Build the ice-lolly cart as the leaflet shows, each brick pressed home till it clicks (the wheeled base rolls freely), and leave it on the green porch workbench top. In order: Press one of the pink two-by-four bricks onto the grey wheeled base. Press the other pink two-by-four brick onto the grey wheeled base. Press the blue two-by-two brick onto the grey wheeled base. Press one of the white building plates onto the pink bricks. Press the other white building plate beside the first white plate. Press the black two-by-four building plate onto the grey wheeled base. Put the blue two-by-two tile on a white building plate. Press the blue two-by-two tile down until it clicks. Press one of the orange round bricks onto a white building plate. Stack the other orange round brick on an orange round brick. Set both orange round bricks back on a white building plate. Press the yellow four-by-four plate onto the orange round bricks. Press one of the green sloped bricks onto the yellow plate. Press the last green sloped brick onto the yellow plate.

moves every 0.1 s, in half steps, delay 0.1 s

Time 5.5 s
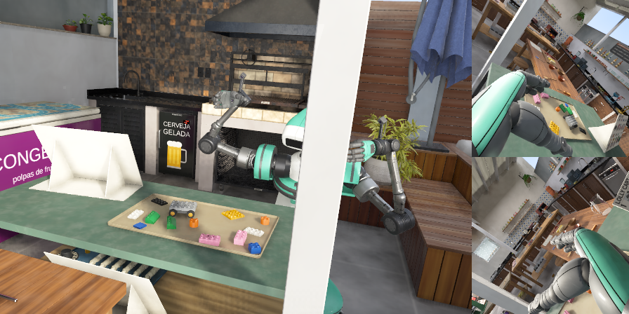C515 R496533618525501403403496475096t515488623i521606624m504606625r487607622l472604602e471602707 L603570582403517518520508598096t515512623i521394624m504394625r487393622l472396602e679646597

hold
R500494503 L500494503
R503480507e503482510 L501480506e513478512
R503464510497500500500e504464518 L503464507497500500500e522460524
R505448514e507448525 L503448510e524446532
R503444510e508440526 L503442507e519440528
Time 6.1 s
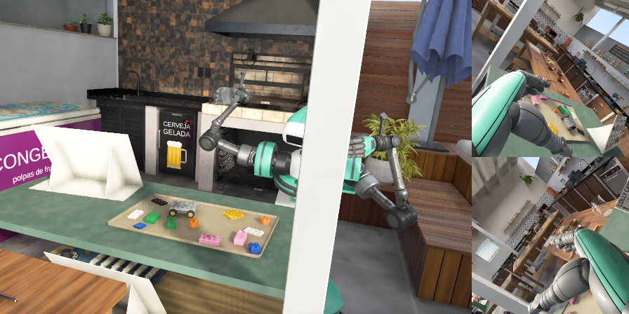C515 R497527620525500403403495475096t515488623i521606624m504606625r487607622l472604602e472595710 L603563583403517518520510598096t515512623i521394624m504394625r487393622l472396602e682639600

R500442503e510432527 L500440503e516436526
R498450499e507440525 L501450498e513446527
R500456500500500500500e505446521 L500456500e510452527
R500456500e506444522 L501456498e508450526
R500454500e506442522 L500454500e507450525
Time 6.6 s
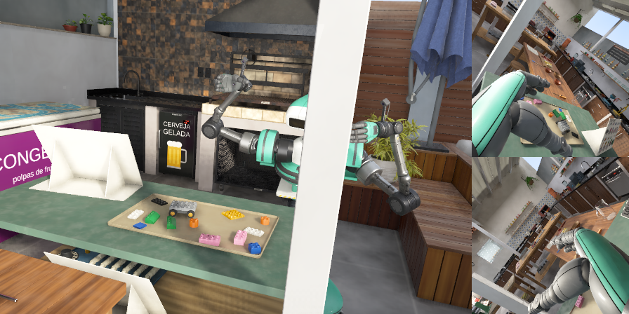C515 R497514620525500403403495475096t515488623i521606624m504606625r487607622l472604602e474580716 L603550584403517518520510598096t515512623i521394624m504394625r487393622l472396602e685624606

R498454499e508440520 L498454499e508448523
R500458497e506444519 L498456499e508452523
R501456496e508442520 L500458497e509450521
R501460496e507444517 L501458496e508454520
R498462496e507446517 L501462496e508454520
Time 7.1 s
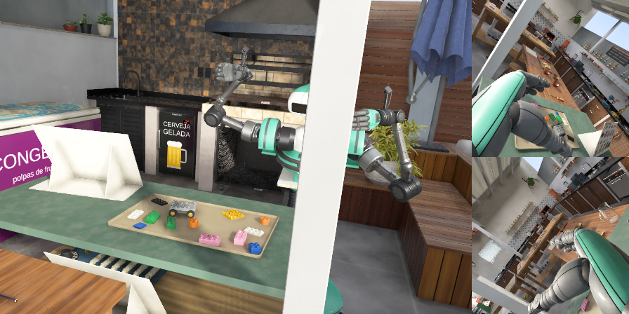C515 R497502619525500403403495475096t515488623i521606624m504606625r487607622l472604602e476565721 L603539583403517518520510598096t515512623i521394624m504394625r487393622l472396602e687612612

R498466496503500500500e506450516 L498466496e506458522
R497474493e501456513 L498476496503500500500e508464526
R497490493e500474507 L498488496e507478517
L501498496e506492509
hold
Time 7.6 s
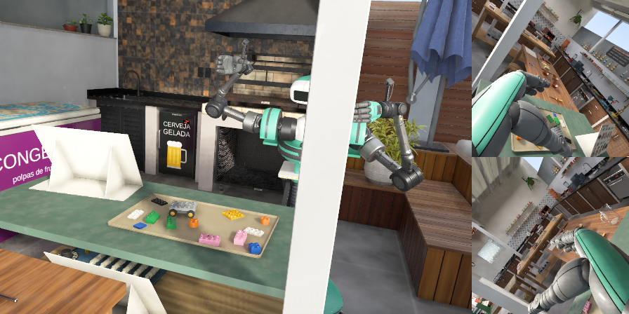C515 R497498618525501403403496475096t515488623i521606624m504606625r487607622l472604602e476557724 L603534582403517518520508598096t515512623i521394624m504394625r487393622l472396602e689605617

L500498497
hold
R500496503
hold
R503504492502500501500
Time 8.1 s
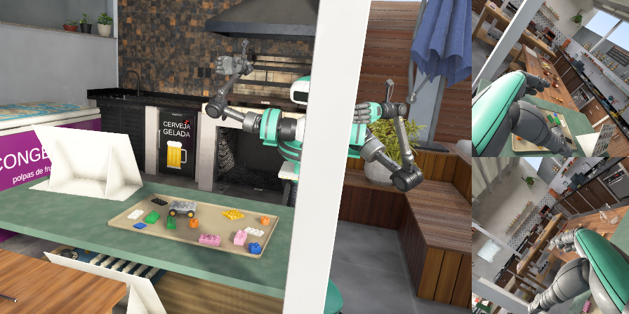C515 R496498618525501403403496475096t515488623i521606624m504606625r487607622l472604602e477557724 L603534582403517518520508598096t515512623i521394624m504394625r487393622l472396602e689605616

R509516477508500503500
R515534459514500505500e520456517
R514554446520500507500e531438525
R508570441523500506500e542428528 L502498501
R493584445525504506500e550422526
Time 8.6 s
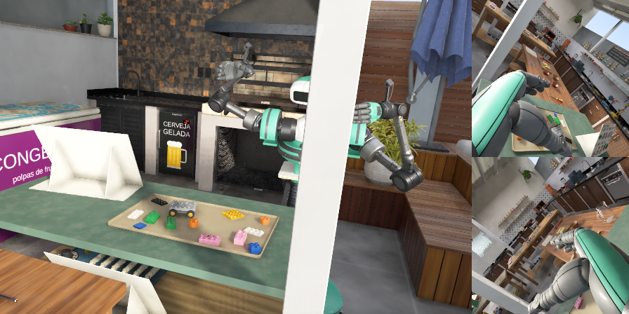C515 R499508607525514404404495474096t515488623i521606624m504606625r487607622l472604602e482545728 L603534582403517518520508598096t515512623i521394624m504394625r487393622l472396602e689605616

R476592455525508503500e558422525
R459588471524510500500e562426523
R451578487521512498500e562436520
R451562499517512497500e556446515
R459544505511512498500e545460510
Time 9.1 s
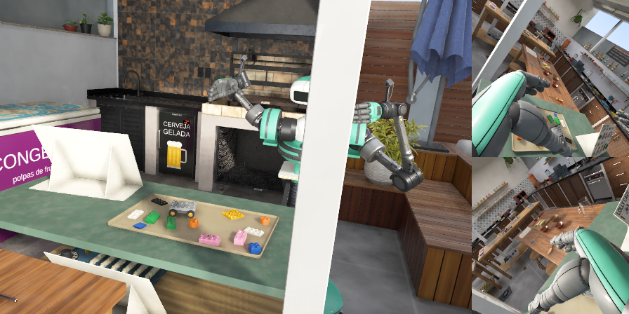C515 R489530601517532407402499481096t515488623i521606624m504606625r487607622l472604602e496529733 L603534582403517518520508598096t515512623i521394624m504394625r487393622l472396602e689605616

R474524506507508497500e528476505
R488510503e513490502
hold
hold
hold
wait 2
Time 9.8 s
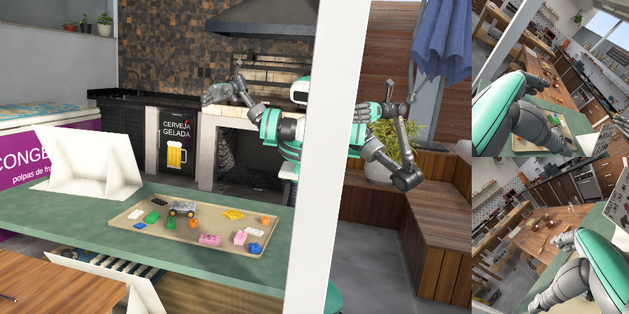C515 R486533601515534407401500485096t515488623i521606624m504606625r487607622l472604602e500526734 L603534582403517518520508598096t515512623i521394624m504394625r487393622l472396602e689605616

B505493507
B514483518
B525470530
B533462539
B538455546
B539454548
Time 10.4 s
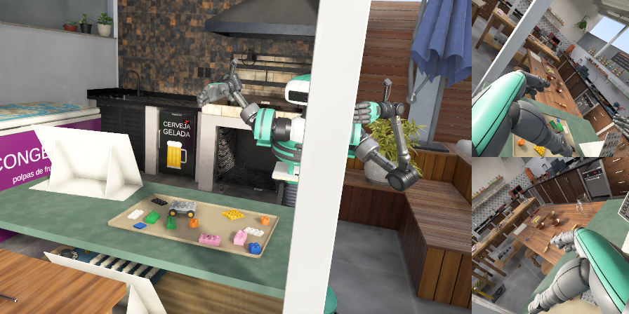C515 R480533585523534409403500476096t515488623i521606624m504606625r487607622l472604602e480526714 L599534576402517509511508599096t515512623i521394624m504394625r487393622l472396602e680605618

R504498501 B537457545
B531464538
B522473528
B512485516
hold
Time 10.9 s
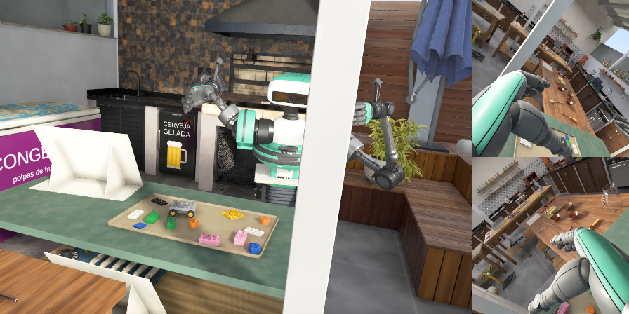C515 R474534559535534413407501463096t515488623i521606624m504606625r487607622l472604602e460526691 L593534565402517497498508600096t515512623i521394624m504394625r487393622l472396602e670605619

hold
hold
hold
hold
hold
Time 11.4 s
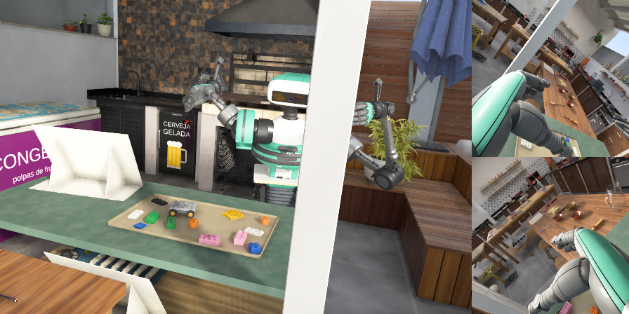C515 R475533559535534413407500463096t515488623i521606624m504606625r487607622l472604602e460526691 L594534566402517496497508600096t515512623i521394624m504394625r487393622l472396602e670605619

Ri499500500m500490500r500497501
Ri497500500m500466493r500476499l501488505
Ri495500500m501445471r501442481l504457504
Ri495500500m502450457r502439455l507437481
Rm502471461r503460449l506449456
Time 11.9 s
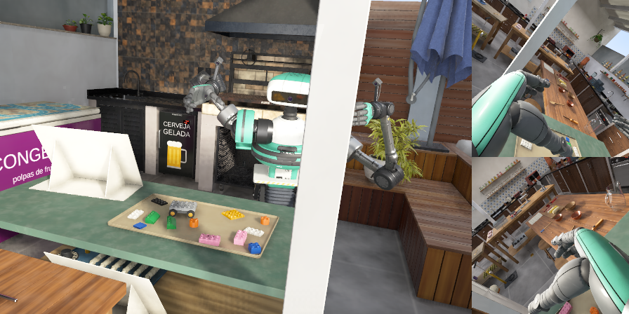C515 R475533559535534413407500463080t515488623i517605624m505561609r487564614l474577609e460526691 L594534566402517496498508600096t515512623i521394624m504394625r487393622l472396602e670605619

Rm501491478l503476456
Rm501498492
Rm500500494l500500494
R502504497502500501500t500503501i500491502r500501496l500501496
R507520487508498503500t500509502i500485502e486504478
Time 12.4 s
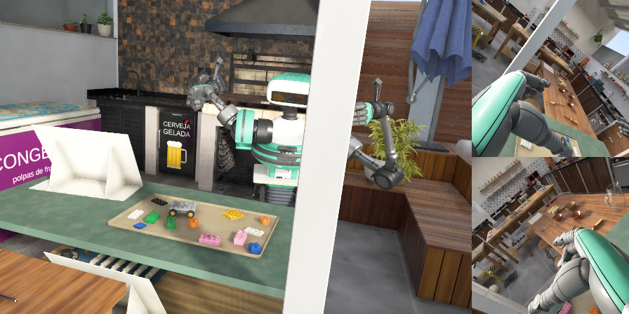C515 R475533559535534413407500463072t515488623i515605624m506544576r490539569l478538562e460526691 L594534566402517496498508600096t515512623i521394624m504394625r487393622l472396602e670605619

R512538474515496506500t500511501i500484497e473512456
R516556460523494509500t500512501i500488493e468514438
R521572451528492513500t500509498i500490486
R528588441534490515500t500509493i501489486e501486417
R531598436537488517500t500511486i501490490e509482403
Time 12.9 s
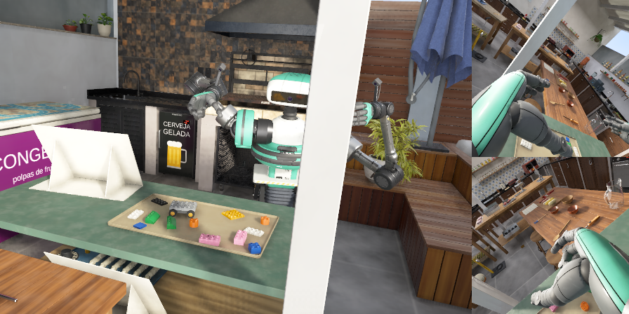C515 R479546550535551422409500459044t515503624i515582615m506544574r490540566l478539559e456525675 L593534566402517496498508600096t515512623i521394624m504394625r487393622l472396602e670605618

R534606433539488518500t500511484i500497495e509494388
R533606430538488520500t500510488i500498499e511506382
R534608429536488521500t499500500i500497499e511524372
R533606427536488521500t500506503i502489497m500500498r500500498l501500499e515536373
R532602432534490522500t500501498i500498500m500499500r500499500l501500500e520544379
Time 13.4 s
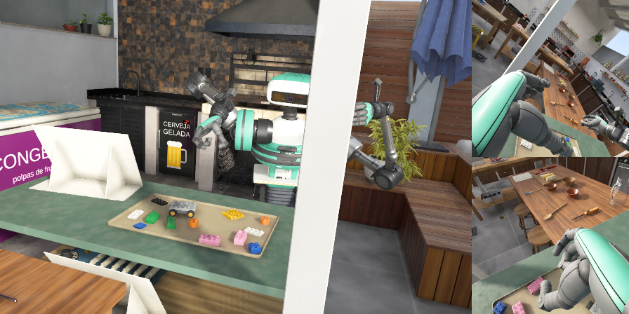C515 R487574534531579447413500450028t515516610i516574608m506544574r490540566l478539559e459528645 L593534566402517496497508600096t515512623i521394624m504394625r487393622l472396602e670604619

R530596438532490521500m500500501r500500501e529550388
R528584444528490520500m500500501r500500501e530554401
R526578450524492518500t501502498e532558412
R523568455521494515500t501507499i501494498m500500499r500500499l500500499e532556425
R520560462518494513500t500499500i500501500l500499500e537544438
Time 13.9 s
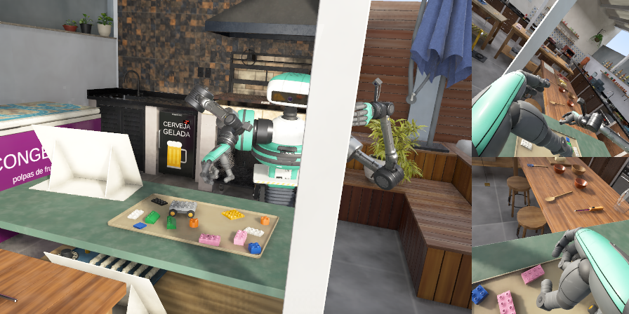C515 R494597520519594473418500443024t516519606i517572608m506544574r490540566l479539559e467542621 L594534566402517496497508600096t515512623i521394624m504394625r487393622l472396602e670605619

R516548467515494511500t500499500m500500501r499500500e537532452
R512538477510496510500t500499501m500500501r500500501l500500501e524536463
R507520487505498506500t500501500i500501500e510528480
hold
hold
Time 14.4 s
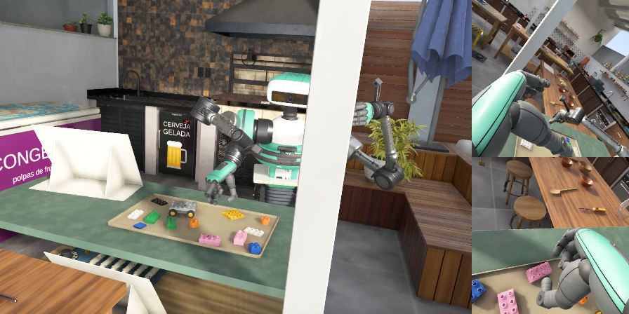C515 R497607514512598484419500441023t516521606i517573608m506544575r490540566l479539560e472549613 L594534566402517496498508600096t515512623i521394624m504394625r487393622l472396602e670605618

R500496500
hold
R496508499
R488522496500498500500
R479538495
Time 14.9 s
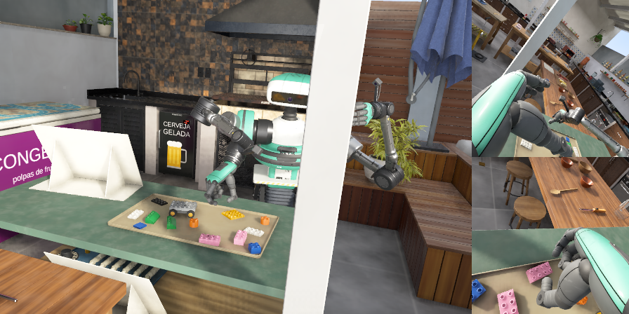C515 R496608514512598483419500441022t516521606i517573608m506544575r490540566l479539560e472549613 L594534566402517496498508600096t515512623i521394624m504394625r487393622l472396602e670605618

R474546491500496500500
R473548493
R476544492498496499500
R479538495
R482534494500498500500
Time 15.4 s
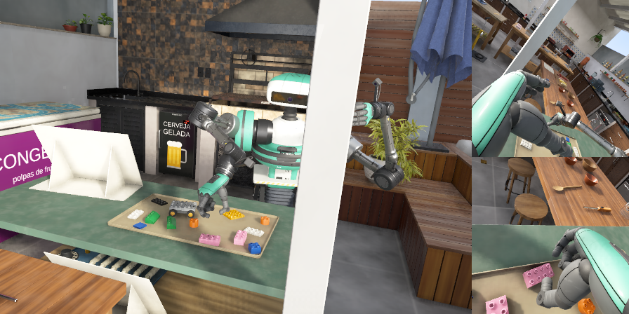C515 R490619512513598484421500438022t516521606i517573608m506544575r490540566l479539560e469554612 L594534566402517496498508600096t515512623i521394624m504394625r487393622l472396602e670605618

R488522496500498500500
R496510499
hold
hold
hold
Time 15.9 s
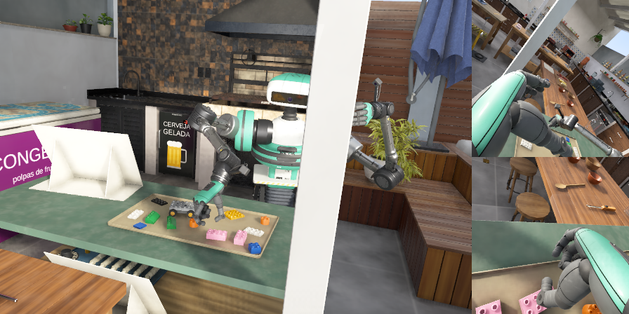C515 R488623511513598484422500437022t516521606i517573608m506544575r490540566l479539560e469556612 L594534566402517496498508600096t515512623i521394624m504394625r487393622l472396602e670605618

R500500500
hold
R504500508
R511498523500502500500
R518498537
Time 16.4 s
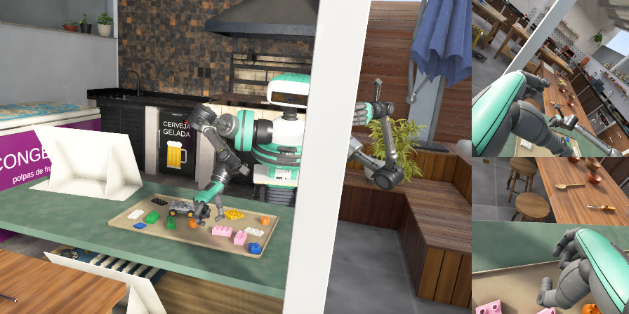C515 R489623512513598484422500437022t516521606i517573608m506544575r490540566l479539560e468555613 L594534566402517496498508600096t515512623i521394624m504394625r487393622l472396602e670605618

R525500548500502500500
R527500549500502500500
R525502548
R522502541502502501500
R519504536
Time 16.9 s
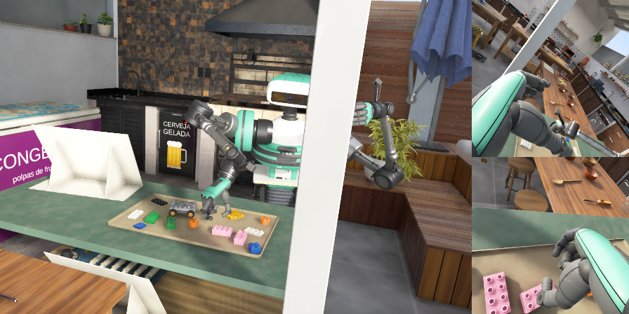C515 R495624523513598483421500439022t516521606i517573608m506544575r490540566l479539560e465552617 L594534566402517496498508600096t515512623i521394624m504394625r487393622l472396602e670605618

R512502524
R506500512
hold
hold
R500500500
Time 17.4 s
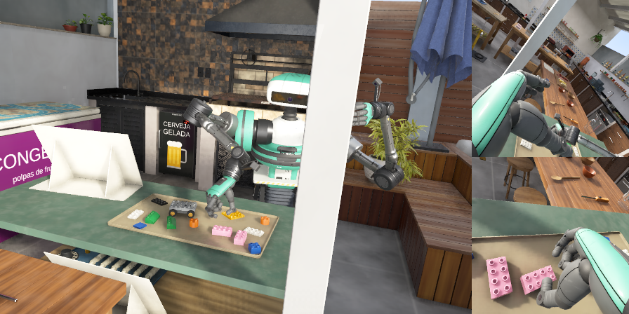C515 R497624527512598483420500439022t516521606i517573608m506544575r490540566l479539560e464551618 L594534566402517496498508600096t515512623i521394624m504394625r487393622l472396602e670605618

R500504503e494508501
R501520506500502500500
R504536508
R503548507
R503544502500500497500
